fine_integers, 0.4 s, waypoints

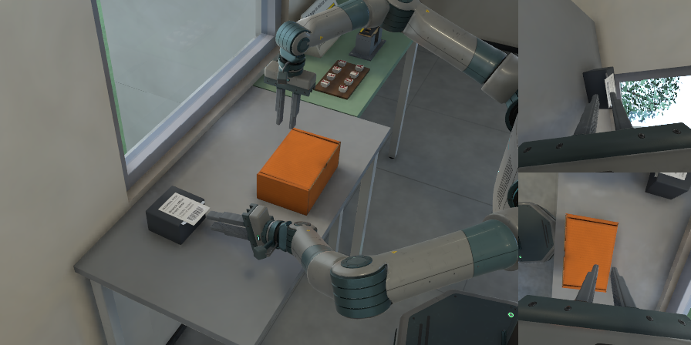R 700 -104 207, 4 0 -100, 98 -19 4, 28. L 812 197 80, 93 -24 -26, 25 -7 97, 25. Base. Camera 401 1252 1236, 20 -72 -66, -96 -27 0
70007,-10415,20698,23956,19854,499,2776,81224,19722,7982,15346,11829,9072,2528,0,0,0

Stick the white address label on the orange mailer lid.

70032,-10423,20710,23956,19856,492,2776,85067,18720,8097,15332,11825,9088,2528,12,-1,-2
